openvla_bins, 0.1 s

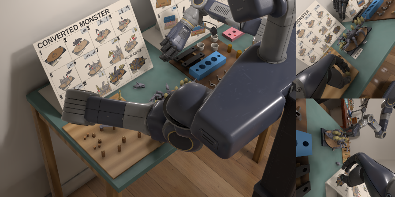R 62 -165 1857, -63 50 59, -18 65 -74, 12, tips 15 33 124, 24 61 125, 6 60 125, -10 40 66, -21 40 59. L 38 129 1680, -1 68 73, 36 68 -64, 16, tips 15 -31 125, 24 -62 126, 6 -62 125, -10 -40 66, -21 -39 60. Base. Camera 1345, 1 -68 -73

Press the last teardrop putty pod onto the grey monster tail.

128 128 128 128 128 128 32 128 128 128 128 128 128 128 128 128 128 128 128 128 128 128 128 128 128 128 128 128 40 128 126 128 128 129 128 128 129 128 128 128 128 128 128 128 128 128 128
